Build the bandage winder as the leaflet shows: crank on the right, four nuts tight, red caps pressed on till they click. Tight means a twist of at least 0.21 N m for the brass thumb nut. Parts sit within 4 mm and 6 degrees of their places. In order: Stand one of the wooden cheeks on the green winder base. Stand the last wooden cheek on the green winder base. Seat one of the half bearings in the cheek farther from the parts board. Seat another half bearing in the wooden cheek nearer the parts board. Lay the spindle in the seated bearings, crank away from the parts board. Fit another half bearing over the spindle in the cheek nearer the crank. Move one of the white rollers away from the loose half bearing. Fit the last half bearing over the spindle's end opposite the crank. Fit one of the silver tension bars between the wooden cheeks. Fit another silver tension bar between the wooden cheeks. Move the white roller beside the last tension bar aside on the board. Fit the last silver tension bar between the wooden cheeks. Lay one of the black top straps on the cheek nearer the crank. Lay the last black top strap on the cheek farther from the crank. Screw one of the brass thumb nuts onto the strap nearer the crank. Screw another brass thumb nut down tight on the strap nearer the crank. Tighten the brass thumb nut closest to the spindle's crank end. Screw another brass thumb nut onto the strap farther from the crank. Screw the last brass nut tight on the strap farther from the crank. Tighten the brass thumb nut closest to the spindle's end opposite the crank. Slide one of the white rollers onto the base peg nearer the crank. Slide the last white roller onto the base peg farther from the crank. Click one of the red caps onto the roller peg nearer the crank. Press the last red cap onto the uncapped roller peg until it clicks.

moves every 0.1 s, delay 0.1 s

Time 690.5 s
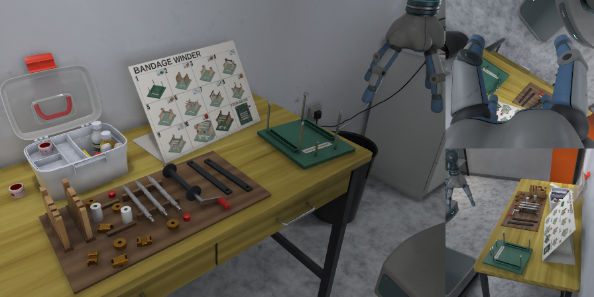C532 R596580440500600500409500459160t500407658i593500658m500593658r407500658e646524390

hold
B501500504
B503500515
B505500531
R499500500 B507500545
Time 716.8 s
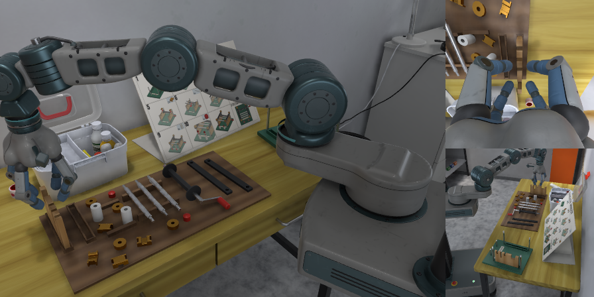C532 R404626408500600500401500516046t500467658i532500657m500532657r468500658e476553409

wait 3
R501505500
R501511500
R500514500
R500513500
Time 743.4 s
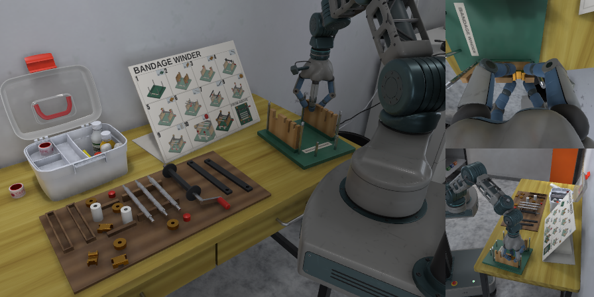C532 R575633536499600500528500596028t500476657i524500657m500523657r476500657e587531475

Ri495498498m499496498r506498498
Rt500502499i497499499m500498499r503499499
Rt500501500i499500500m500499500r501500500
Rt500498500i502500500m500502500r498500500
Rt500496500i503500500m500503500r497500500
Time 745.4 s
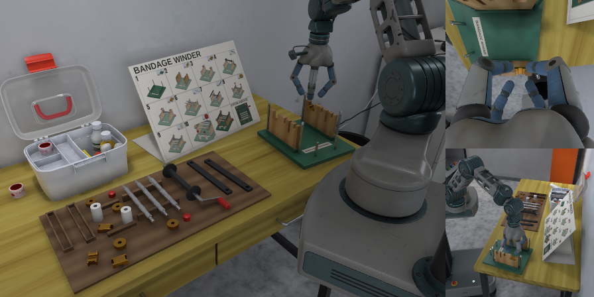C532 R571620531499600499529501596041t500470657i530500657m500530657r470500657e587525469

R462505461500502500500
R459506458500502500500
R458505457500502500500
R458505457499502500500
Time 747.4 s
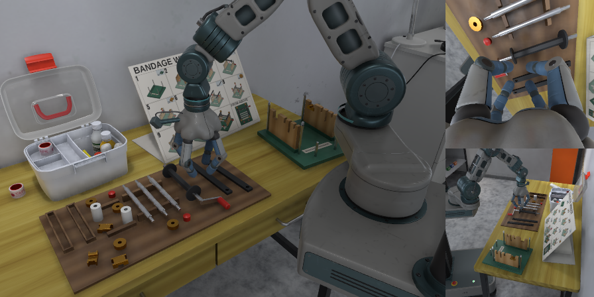C532 R482633441500600500547500588041t500470657i530500657m500530657r470500657e537518436

R459506458500503500500
R458506457500502501500
R458505457500502501500
R459506457500502501500e466518477
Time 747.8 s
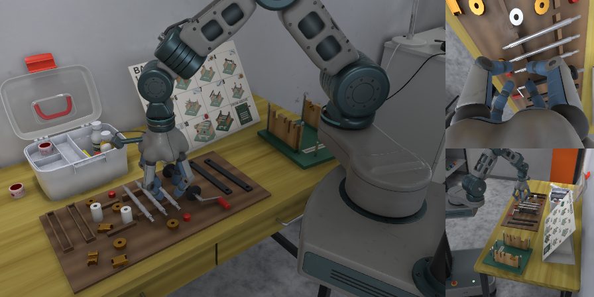C532 R464635423500600500551500586041t500470657i530500657m500530657r470500657e521523427

R458506457500502501500e469521477
R459506458500502501500e468520476
R460506458500502500500
R460506459500502500500
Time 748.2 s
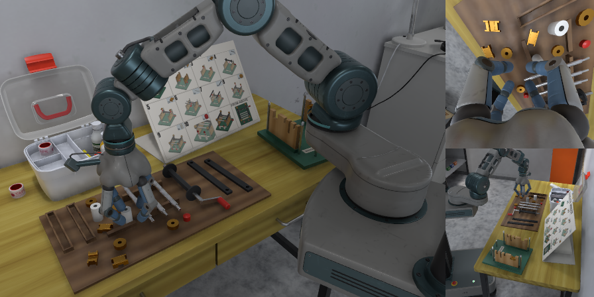C532 R448637407500600500553500585041t500470657i530500657m500530657r470500657e506531417

R464506463
R471506470500501501500
R479508479
R489511489
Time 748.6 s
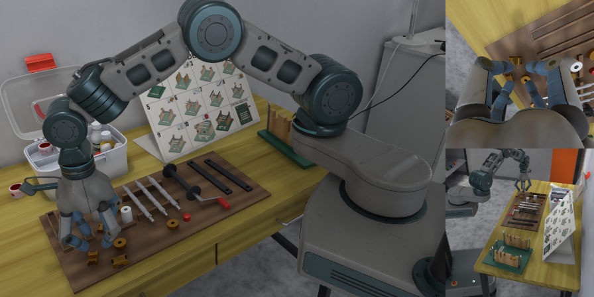C532 R432641390501600500555499583041t500470657i530500657m500530657r470500657e493539407

R496511496
hold
R500501500
R500500500
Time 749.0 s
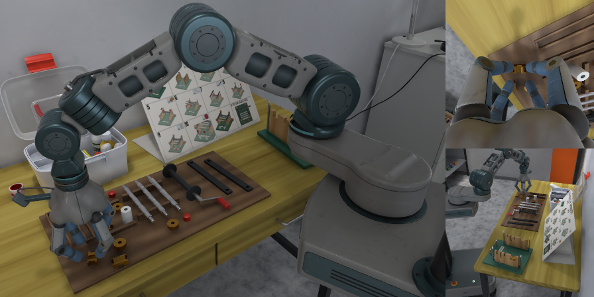C532 R430644388500600500555499583041t500470657i530500657m500530657r470500657e490543404

hold
R500503500
R500508500
R500513499500499500500
R500514499
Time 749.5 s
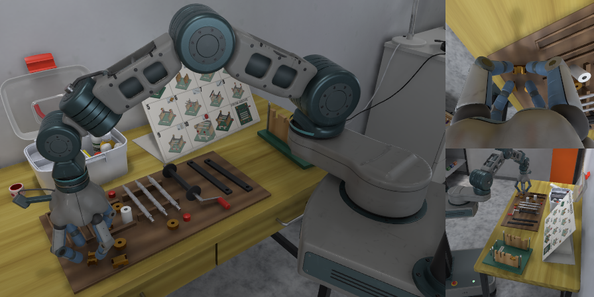C532 R430646388500600500555500583041t500470657i530500657m500530657r470500657e489543404

R501512500
R500510500
R500508500
hold
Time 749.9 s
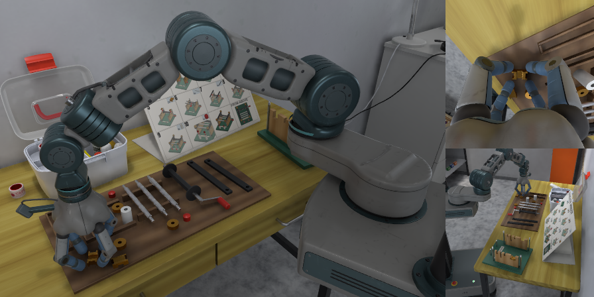C532 R430651388500600500555500584041t500470657i530500657m500530657r470500657e488546403

hold
R500501500t500501500i497500499m500497499r503500499
R500499500t500504499i493500498m500492498r507500498
hold
Rt500499501i503500501m500503501r498500501
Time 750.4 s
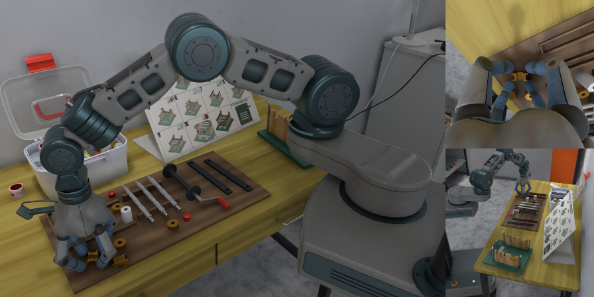C532 R430652388500600500555500584037t500471657i527500656m500527657r472500656e487546403

Rt500497501i505500502
Rt500497501i506500502m500506502r495500502
Rt500504500i497500501m500497501r503500501
hold
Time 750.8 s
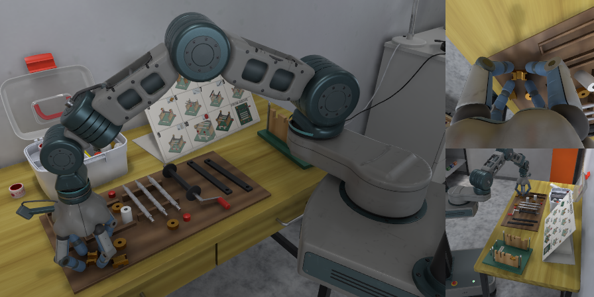C532 R430651388500600500555500584040t500470657i530500657m500529657r471500657e488546403

Rt500505500i494500500m500494500r505500500
Rt500505500i494500500m500494500r505500500
Rt500499500i494500500m500497500r501500500
Rt500502499i496500498m500496498r504500498
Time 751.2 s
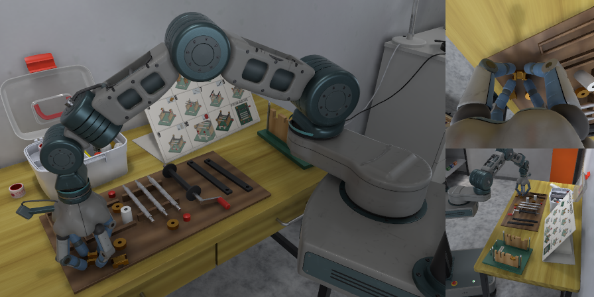C532 R430651388500600500555500584030t500476658i525500658m500525658r475500658e488546403

Rt500505498i492500496m500491496r509500496
Rt500507497i491500495m500490495r511500495
Rr509500496
hold
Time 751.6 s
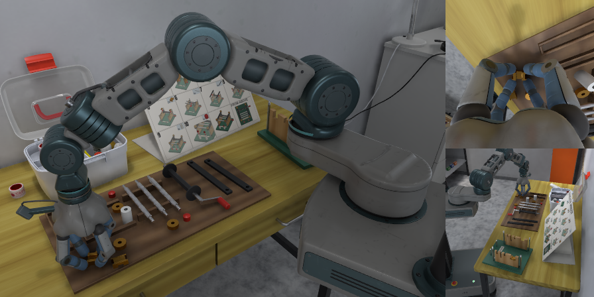C532 R430651388500600500555500584028t500476657i523500657m500523658r476500657e488546403

hold
R500493500
R501486500
R502479501e509490504
R504476504500499500500e510490506
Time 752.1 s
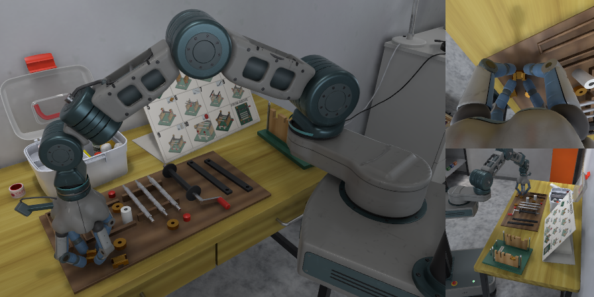C532 R430648388500600500555500584028t500476657i523500657m500523657r476500657e488545403

R510480513
R518487522501498499500
R528491533502498498500
R534492540502498499500
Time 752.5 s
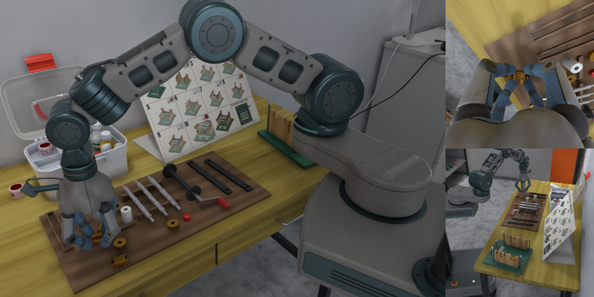C532 R434640393500600501553499585028t500476657i523500657m500523657r476500657e494539408

R538492544502498499500
R538491545502497498500
R538492544502497497500
R539492545503497497500
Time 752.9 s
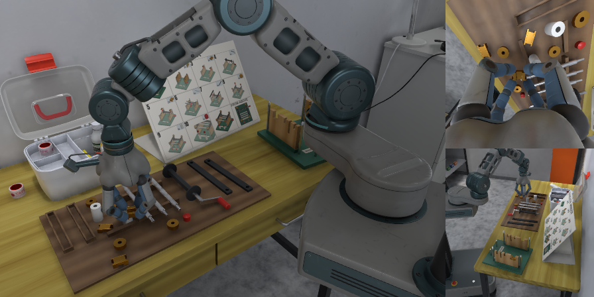C532 R450637411501600504550496586028t500476657i523500657m500523657r476500657e507530417

R539492545503497498500e530486520
R538492545503496498500e532490520
R538492545503496497500
R538492545503497497500
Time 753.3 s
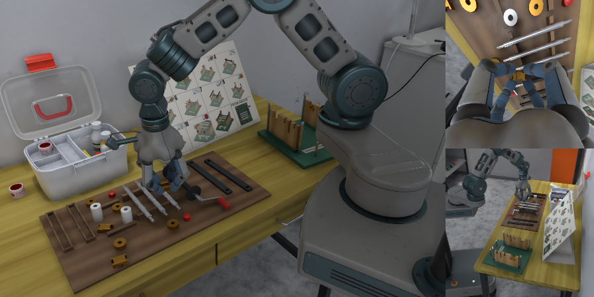C532 R467634430504600508545491589028t500476657i523500657m500523657r476500657e521524426

R538492544503497497500
R539492545503496497500
R539492545503496497500
R538492545502497497500
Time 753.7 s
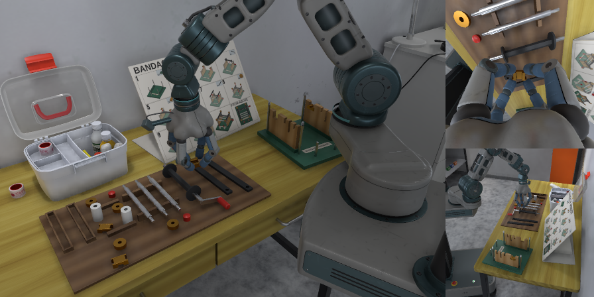C532 R483630450507599512540486591028t500476657i523500657m500523657r476500657e533519433

R538492545503497497500
R539492545503497498500
R538492545503497498500
R538492545503497497500e525500511
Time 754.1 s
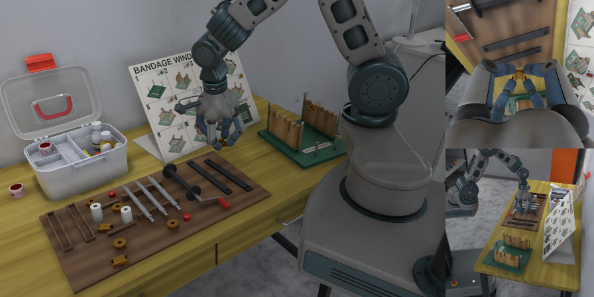C532 R500627469509598516535482592028t500476657i523500657m500523657r476500657e545515439

R538492545502497497500e525500511
R539492544502497498500
R538492544502497498500
R538492545503497498500
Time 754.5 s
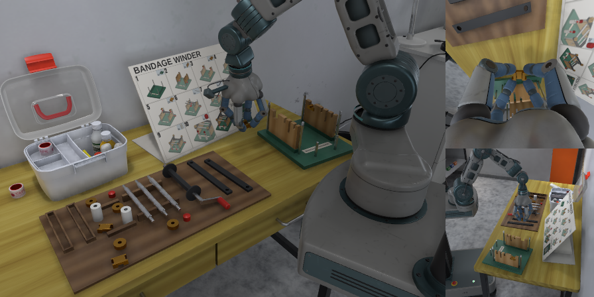C532 R517623488511597519529478593028t500476657i523500657m500523657r476500657e555515444

R537492544503498498500
R535493541502498498500
R530494534
R523496527501499499500
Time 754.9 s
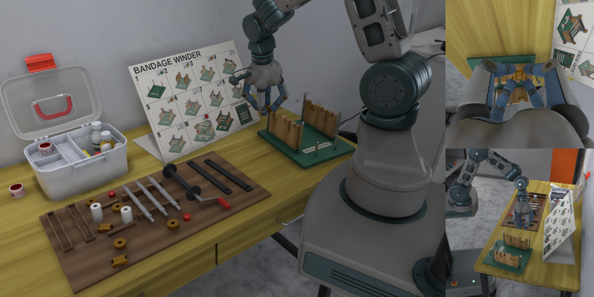C532 R533620507513597523525475593028t500476657i523500657m500523657r476500657e563515450

R515503517
R507508509
R502507503
Ri492499496m499491496r508499496
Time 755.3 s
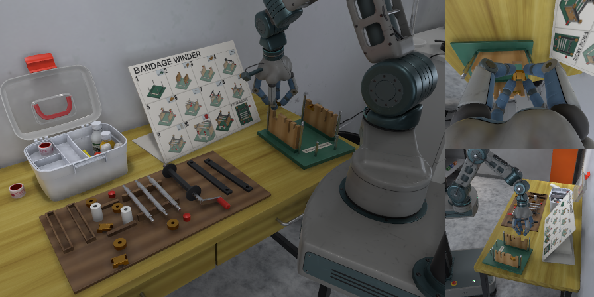C532 R540621515514596523524474594028t500476657i523500657m500523657r476500657e565516453

R500500499i492499496m499491496r508499496
Ri492499497r509499497
Ri492499497r509499497
Ri492499497r509499497
Ri491499496r509499496
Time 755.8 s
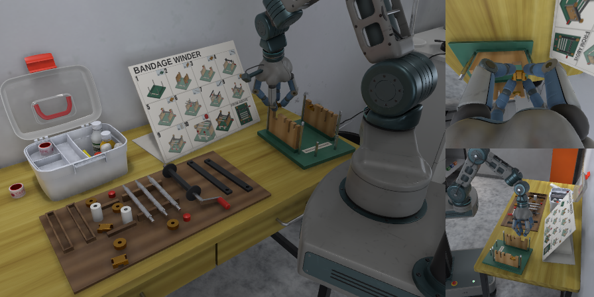C532 R541622515514596524524474593028t500476657i524500657m500523657r476500657e565516453

Ri491499496r509499496
Ri492499496r509499496
R500500500i492499497r508499497
R500505500i492499497r509499497
R500510500i492499497r509499497
R500510500501500500500i492498497m499492497r509498496
